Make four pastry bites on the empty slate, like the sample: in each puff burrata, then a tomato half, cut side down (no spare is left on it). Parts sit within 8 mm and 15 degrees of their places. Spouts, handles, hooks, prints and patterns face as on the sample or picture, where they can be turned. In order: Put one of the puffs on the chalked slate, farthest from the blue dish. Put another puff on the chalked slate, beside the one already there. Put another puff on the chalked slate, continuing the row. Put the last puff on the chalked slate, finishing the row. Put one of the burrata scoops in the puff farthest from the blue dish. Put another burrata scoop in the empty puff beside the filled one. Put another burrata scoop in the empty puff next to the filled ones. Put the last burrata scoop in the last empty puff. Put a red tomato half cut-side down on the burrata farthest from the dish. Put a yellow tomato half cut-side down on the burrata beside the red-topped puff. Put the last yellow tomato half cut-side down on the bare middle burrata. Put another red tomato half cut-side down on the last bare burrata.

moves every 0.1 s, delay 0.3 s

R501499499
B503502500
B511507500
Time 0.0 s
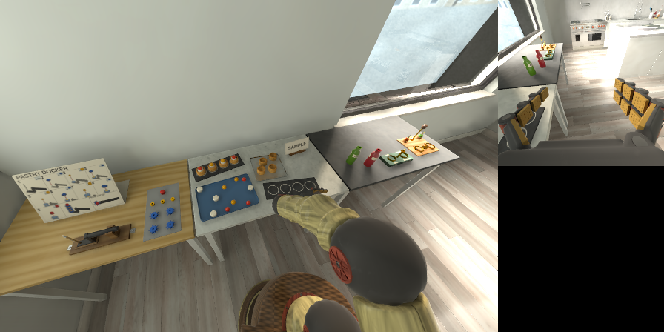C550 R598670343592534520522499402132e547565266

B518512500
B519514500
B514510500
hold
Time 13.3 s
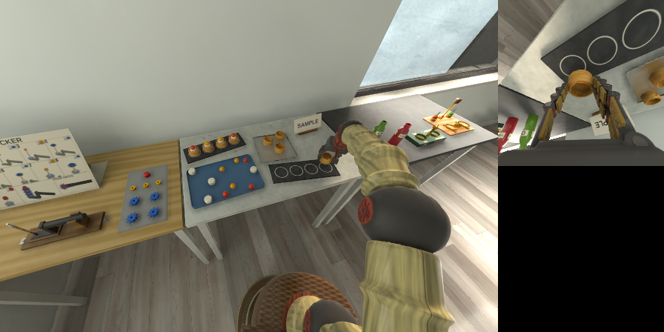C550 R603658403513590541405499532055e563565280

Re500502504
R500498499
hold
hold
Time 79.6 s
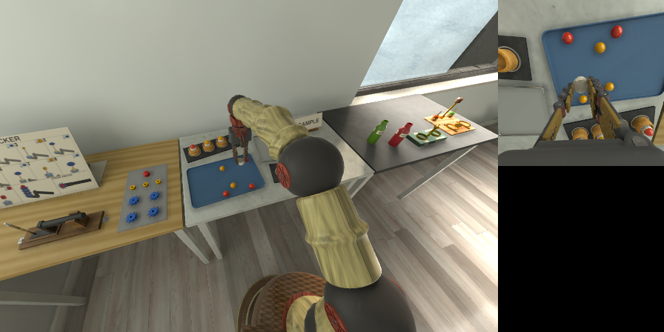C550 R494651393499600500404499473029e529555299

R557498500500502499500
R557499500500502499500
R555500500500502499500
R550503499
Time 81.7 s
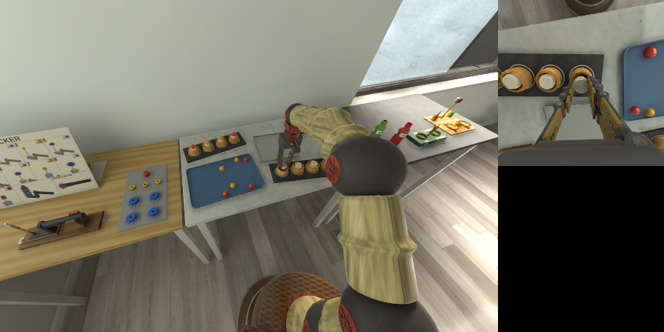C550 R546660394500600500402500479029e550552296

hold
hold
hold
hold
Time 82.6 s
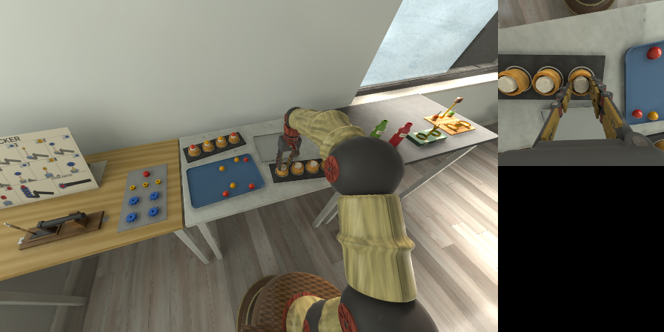C550 R546662393500600500402500479038e550553296

R480479489
R467483482
R457490478500501500500
R453496476
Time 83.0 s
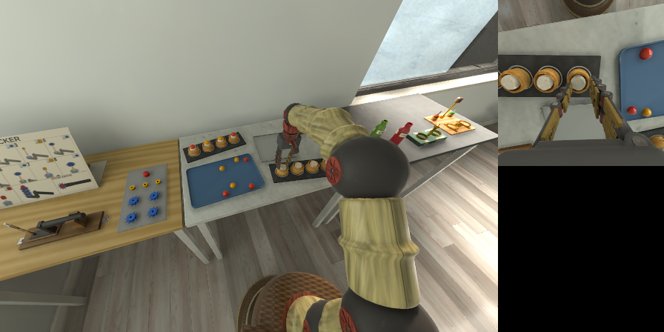C550 R543657392500600500402500479038e549551294

R453498475499501500500
R454498475499502501500
R453498476
R453498475500502501500
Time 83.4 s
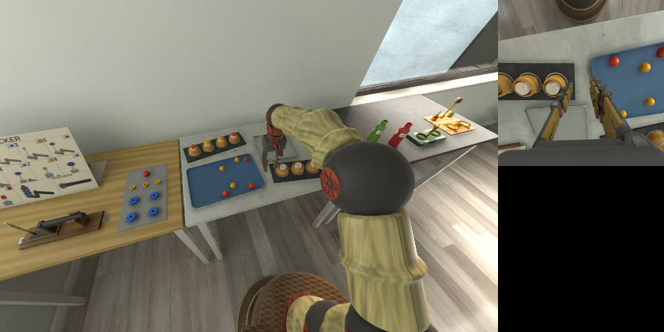C550 R525654383501600501402501480038e544547287

R453498475
R453499475499501501500
R453500476499501501500
R453503477
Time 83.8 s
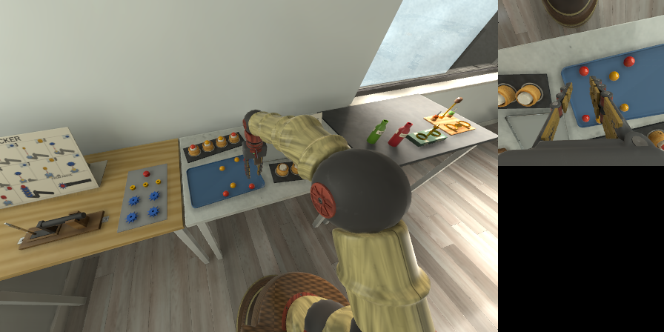C550 R504653373501600501402501483038e538546281

R455508477500501501500
R464516480
R475521486499501501500
R487519492
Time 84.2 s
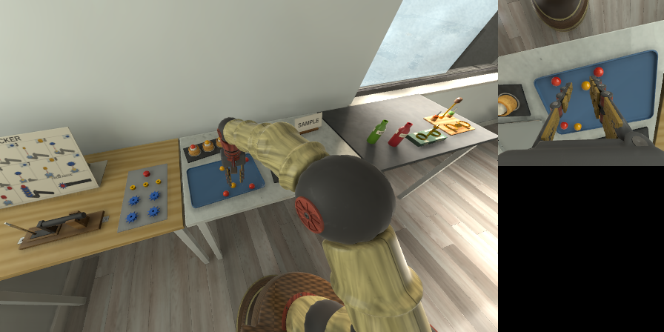C550 R484655363501600500401501484038e532545278

R496513497
R501505498
hold
R501498499
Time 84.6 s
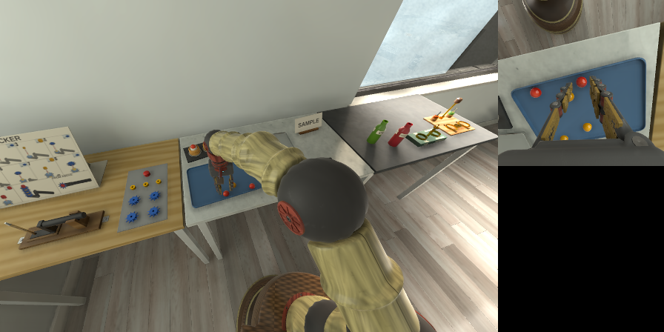C550 R475663358501600499401501485038e527548279

hold
hold
hold
R500502500
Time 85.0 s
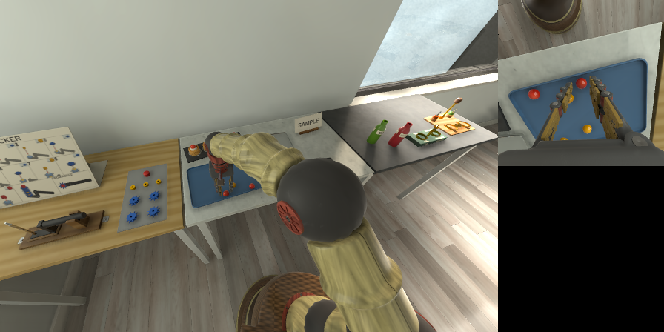C550 R475664358500600499401500485038e526548280

R500507501
R500513501
R500516501501500500500
R501514501
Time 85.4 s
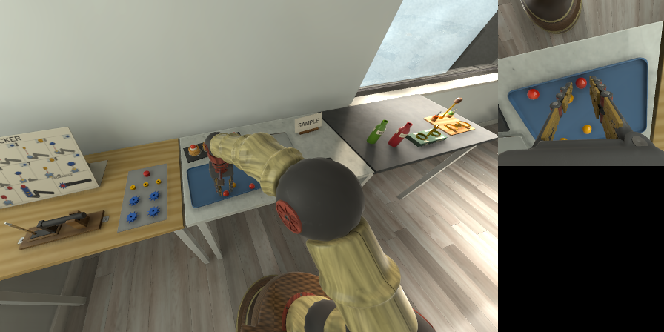C550 R475665358500600499401500485038e526549280

R501508499
R501502499
hold
hold
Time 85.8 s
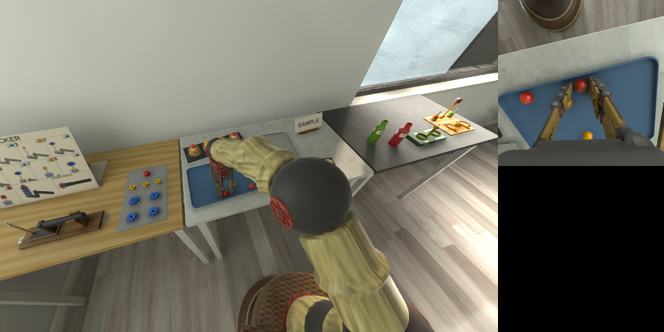C550 R475672359500600500401500485038e525551282

R500499498500500501485
R500498498
hold
R501498499
hold
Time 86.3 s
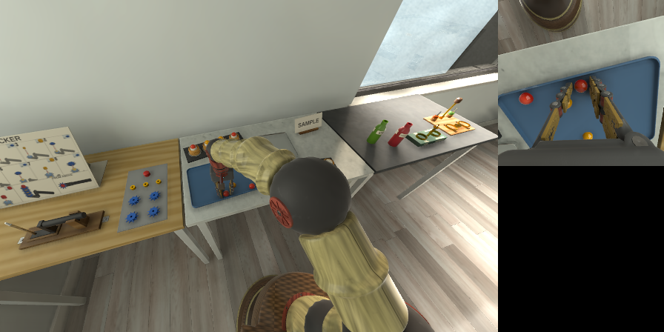C550 R474672359500600500401500485038e525551283

hold
hold
hold
hold
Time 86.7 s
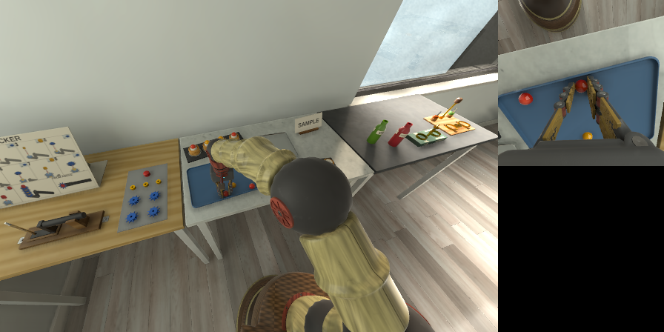C550 R474672359500600500401500485027e525551283

R501495499
R501492499
R501490499
R501492499
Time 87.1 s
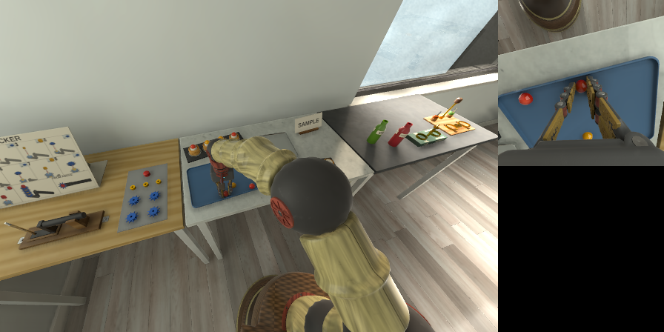C550 R474672359500600500401500485025e525551283

R500494499
hold
hold
hold
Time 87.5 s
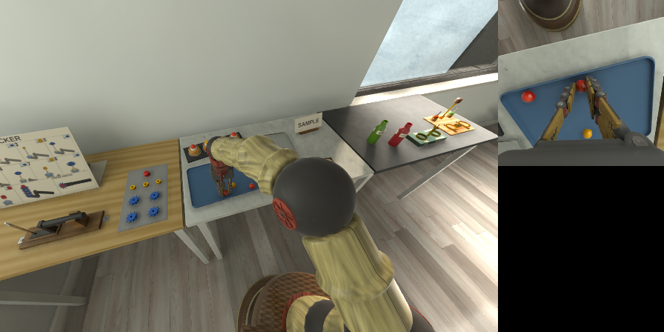C550 R474669359499600500401500485025e525550282

R501493499
R502485499
R505473500500501500500
R511466502
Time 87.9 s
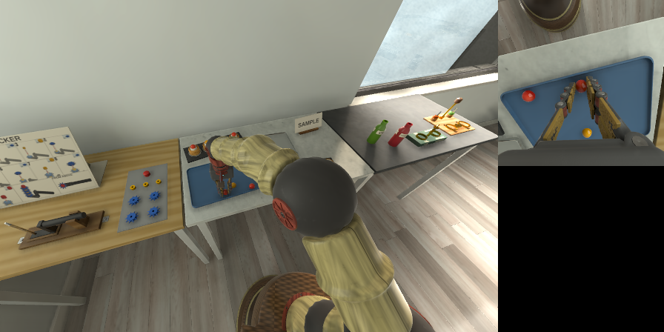C550 R474669359500600500401500485025e525550282

R525465507500501500500
R539472512e516496497
R549483515500502499500
R552493516500503499500
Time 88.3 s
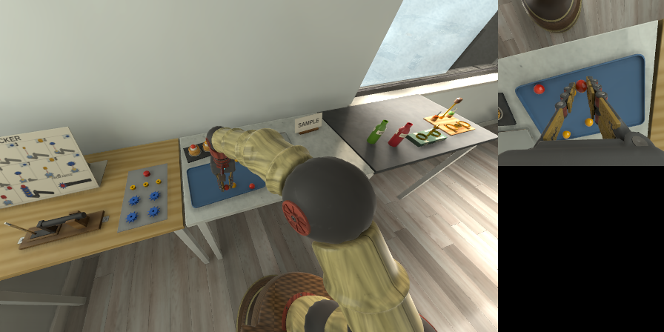C550 R478658360499600500401499486025e528547279

R553497516
R553499516500502499500
R553499516500503499500
R553499516500503499500
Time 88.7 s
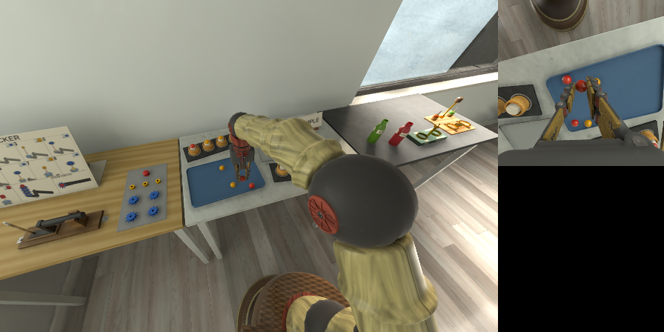C550 R498651367499600500401499489025e536544277

R553499516500503499500
R553498517501503499500
R553498517501503499500
R554498516500503499500
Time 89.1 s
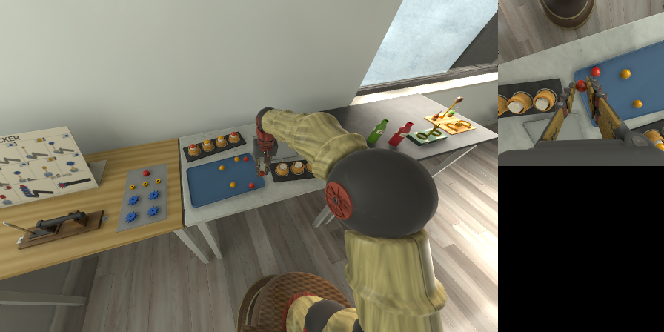C550 R520651374499600499400499493025e542543279

R554499516500503499500
R553499516501503499500
R553499516501503499500
R553498516501503499500
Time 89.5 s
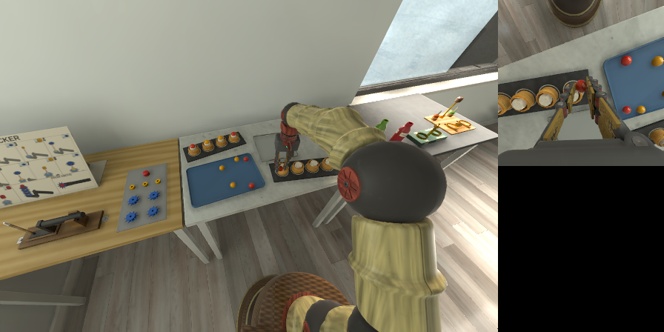C550 R542651382500600499400499497025e548544284

R553499516500503499500
R553499516500502499500
R553499517501502499500
R553498516501502499500
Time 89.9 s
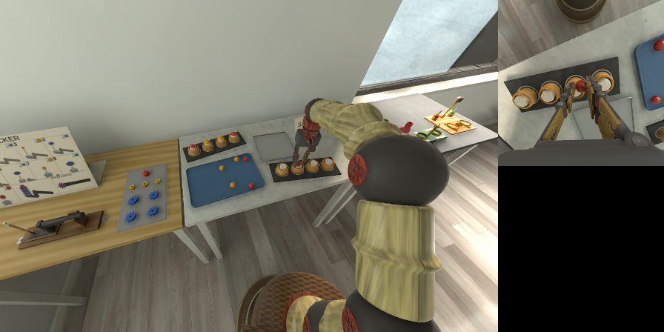C550 R564651389500600500400500501025e555547290

R552499515500502499500
R551500516501502499500
R547503514501502500500
R539505512
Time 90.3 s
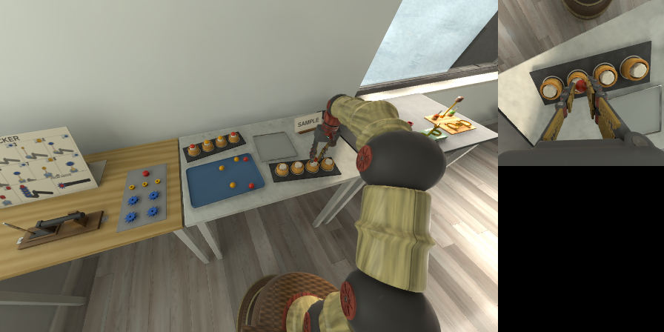C550 R586651397500600499400500504025e564551298

R526507507500501499500
R513506503
R504503500
hold
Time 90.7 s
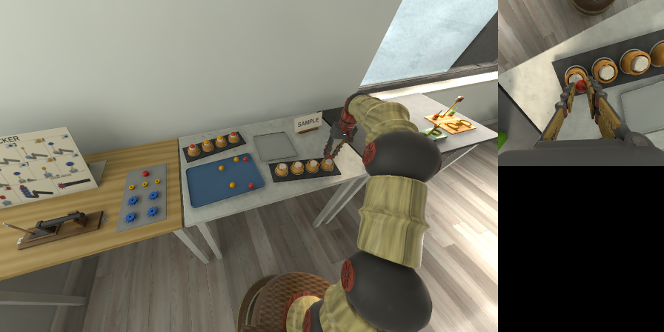C550 R605653403499600499400499507025e572557306

hold
hold
hold
R499499499
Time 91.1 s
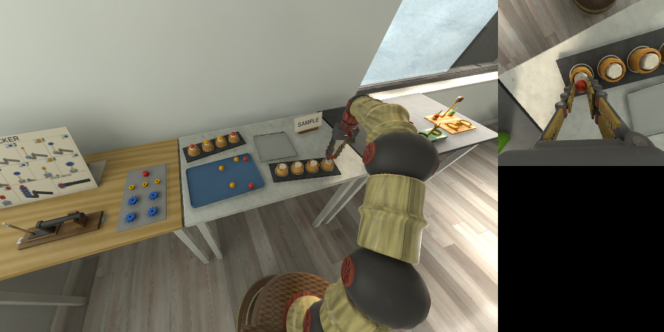C550 R607655403500600499400500507025e574559307

R498499499
hold
hold
hold
R500503497
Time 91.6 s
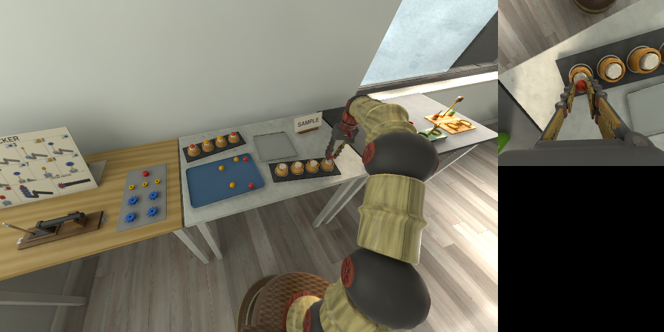C550 R606655403500600499400500507025e574559307

R501507495
R501509494
R500508496501500500510
R500506497
R500502499
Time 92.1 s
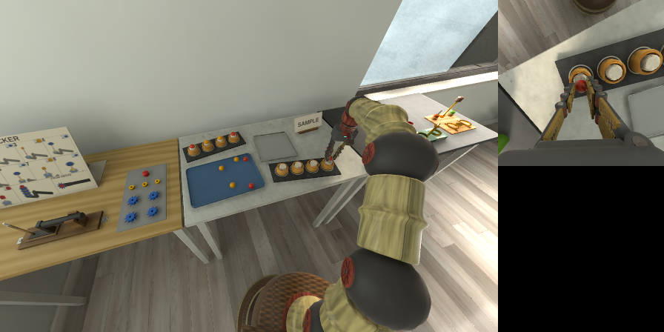C550 R607657403500600499400500507025e574559307

hold
hold
hold
hold
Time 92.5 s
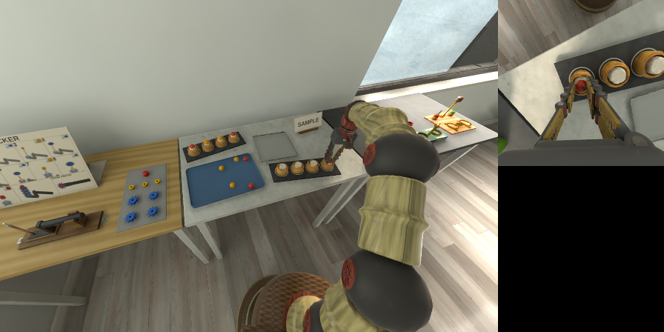C550 R607660402500600500400500507025e574559307

hold
R500493499
R498486498500499500503
R488478496
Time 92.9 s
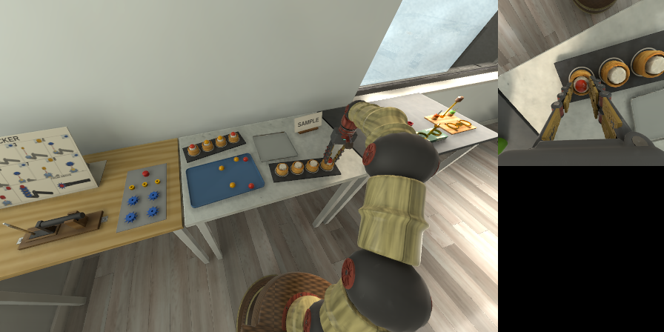C550 R607660402500600500400500507035e574559307

R475476493
R461480489500499500500
R450489486
R446496485499498500500
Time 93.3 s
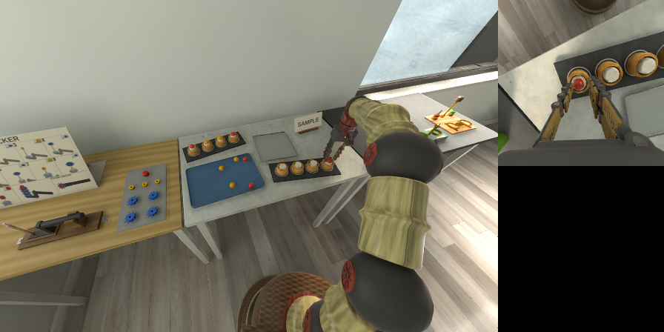C550 R603654401500600500400500506035e573557305

R446498486499497500500
R446498486500497501500
R446498485500498501500
R447498485500497501500
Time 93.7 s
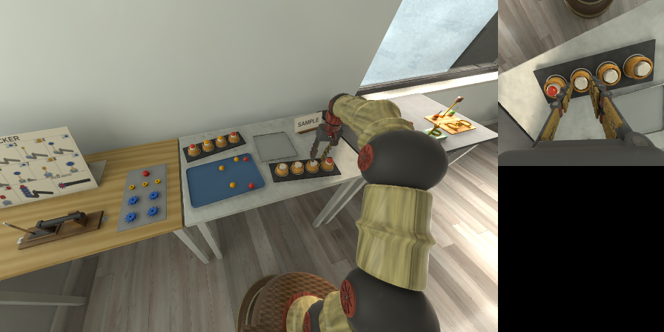C550 R583650396501600500400501504038e564551298

R447499485500497501500
R447499485500497501500
R447498485499497501500
R447498485499497501500
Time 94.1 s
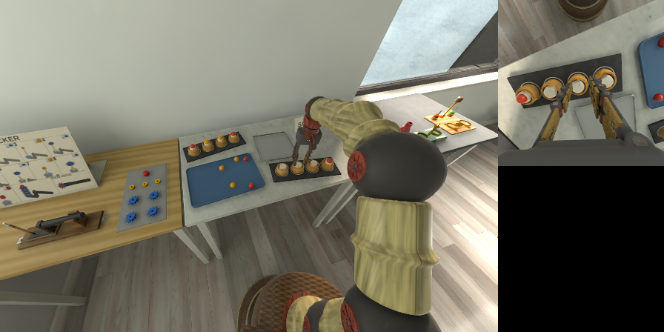C550 R560650390501600501400501500038e555546291

R447498486500497501500
R447498486500496501500
R447498485500496501500
R447498485500497501500
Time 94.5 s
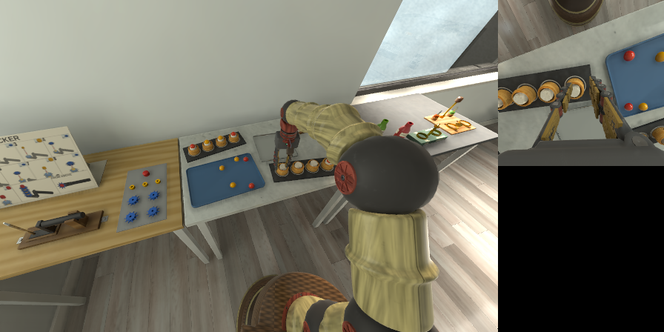C550 R537650383501600500400501495038e548544286

R447498485500497501500
R447499485500497502500
R448500485499497502500
R449505486499498501500
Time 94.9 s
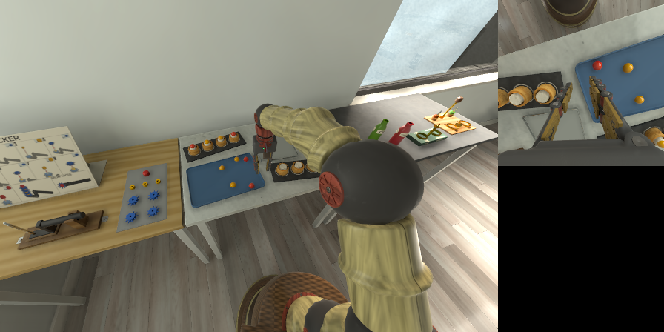C550 R514650377501600500400501490038e541543283

R451511487500498501500
R461521489
R474526492500499501500
R488523495
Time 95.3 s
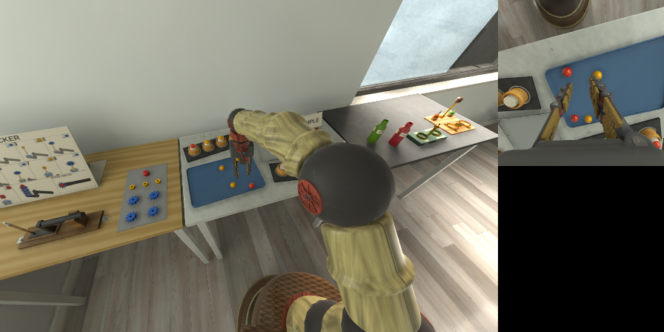C550 R492652371501600500401501486038e533544283

R497515498
R501506499
hold
hold
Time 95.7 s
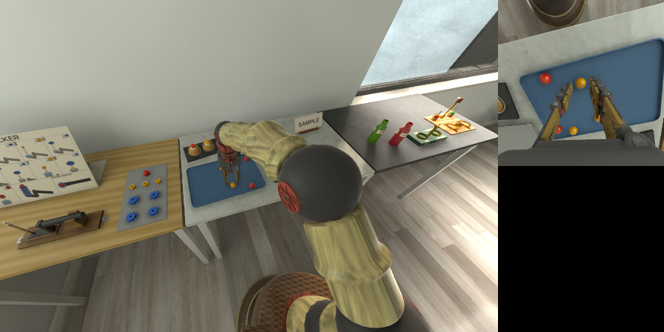C550 R482662369501600500401501485038e528548285

hold
hold
hold
R502498499
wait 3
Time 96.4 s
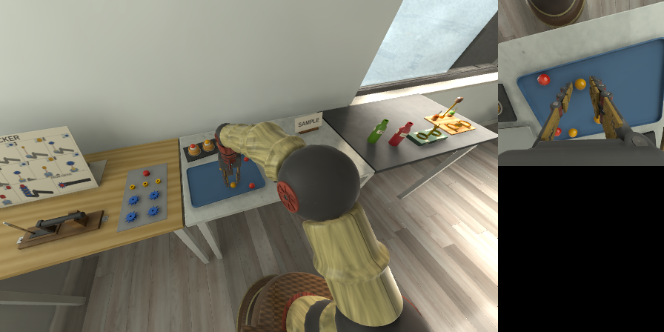C550 R482664369500600500401500485038e527548286

R501501500
R501506502
R501512503
R501516503
R501513501
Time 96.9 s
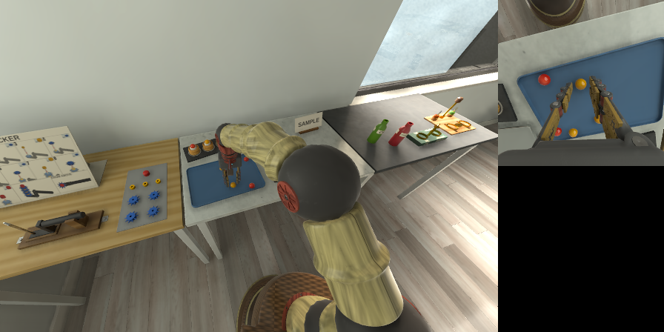C550 R482664369500600500401500485038e527548286

R501508499
R501503498
hold
hold
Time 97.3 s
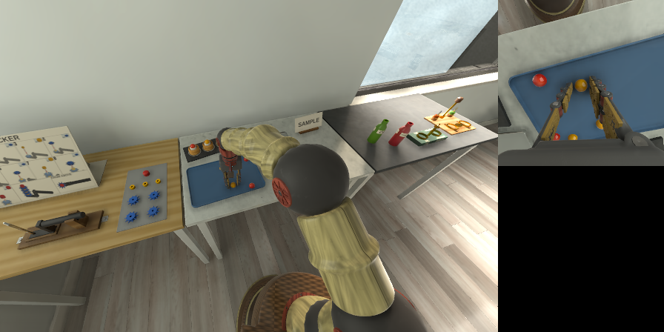C550 R482670370500600500401500485038e526551289

R501498499500499500486
hold
hold
hold
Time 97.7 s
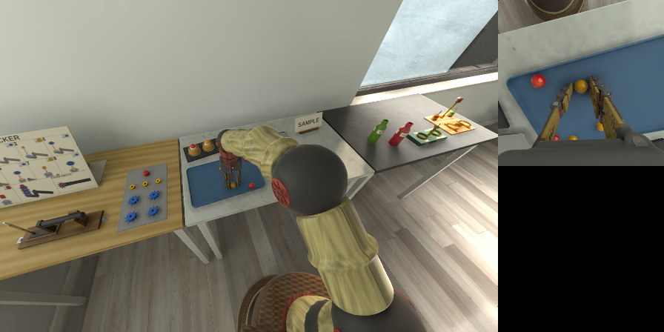C550 R482671370500600500401500485038e526551290

hold
R500497499
hold
hold
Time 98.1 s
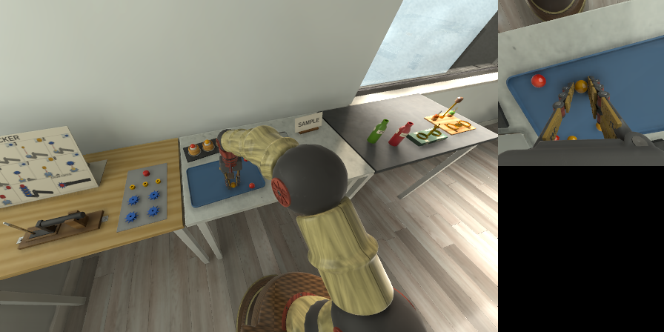C550 R482671370500600500401500484028e526551290

hold
hold
R501493499
R501486499
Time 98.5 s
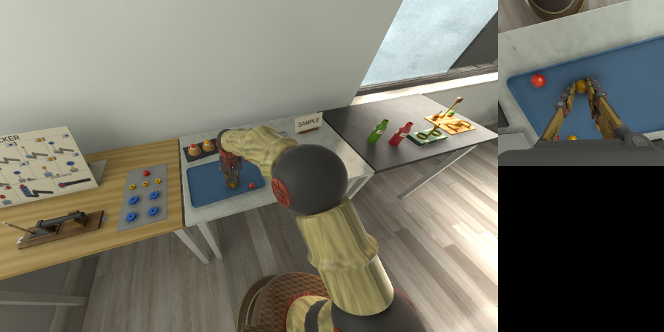C550 R482671370500600500401500484025e526551289

R503474500
R507465501500501500500
R517459504
R529462506500502500500
R540472510
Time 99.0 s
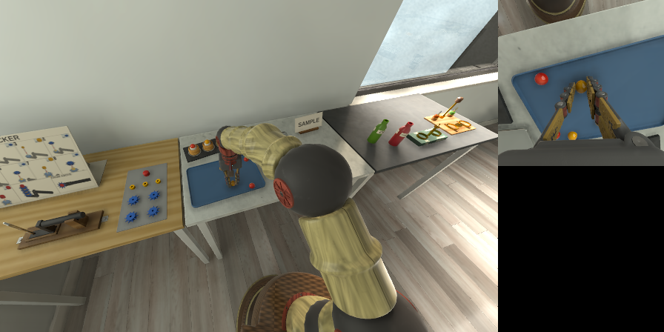C550 R483666370500600500401500484025e527549288

R548484512500502500500
R551494513500503500500
R552497514500503500500
R552498513500503499500
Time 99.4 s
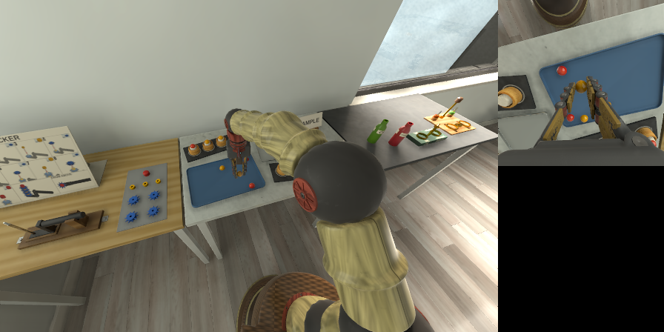C550 R494651374500600500401500487025e533544284

R552499513500503499500
R552499513501503499500
R553498514501503499500
R552498513501503499500
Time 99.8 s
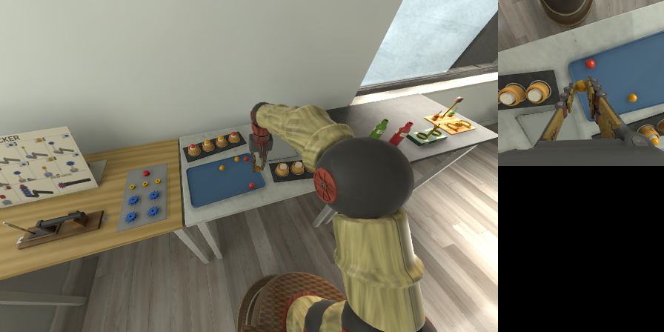C550 R515650380499600500400499491025e540544285

R552499513500503499500
R552499513500503499500
R552499514500503499500
R552499513501503499500
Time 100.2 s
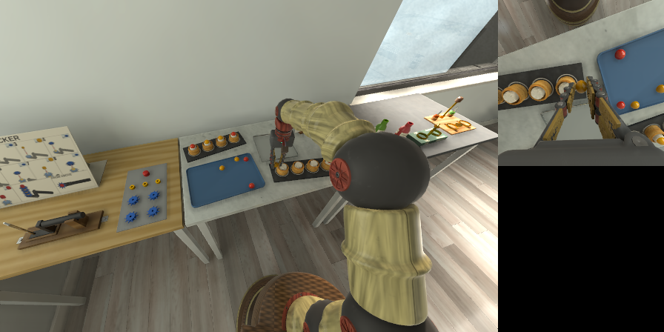C550 R537650386499600500400499495025e547544288

R552499513501503500500
R552499513500503500500
R551501513500502499500
R545505511501502499500
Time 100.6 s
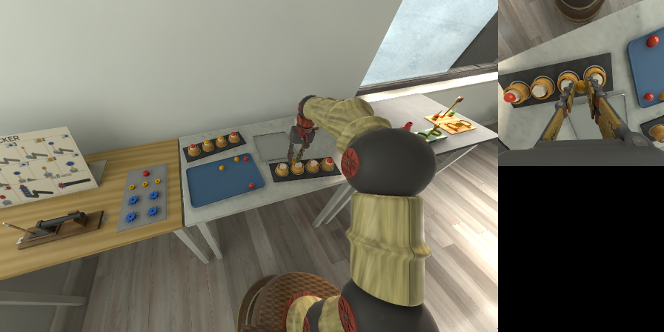C550 R559650392500600500400500500025e554547294

R537507508
R524508505
R512507502500500499500
R503504500
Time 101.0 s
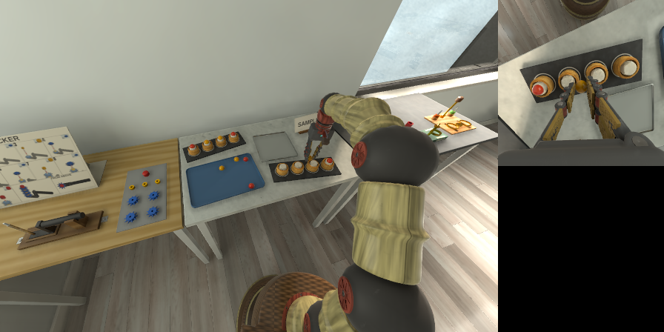C550 R579651398499600500400499503025e562551300

hold
hold
hold
hold
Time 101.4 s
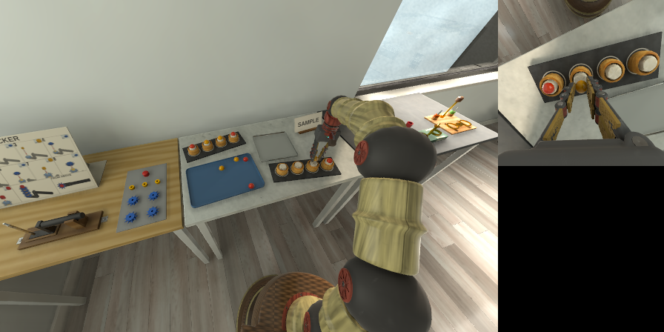C550 R586655400499600500400499504025e565553303

hold
R500499499
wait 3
R500503496
R500507494
R501509494
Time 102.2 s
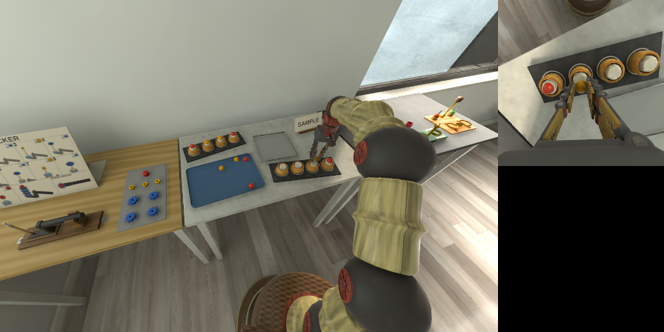C550 R586655400500600500400500504025e565553303

R501508496500500500509
R501505498
R500501499
hold
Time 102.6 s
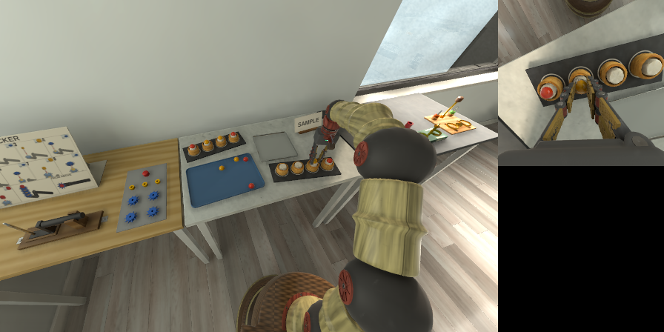C550 R586659399500600500400500504025e565553302

hold
hold
hold
hold
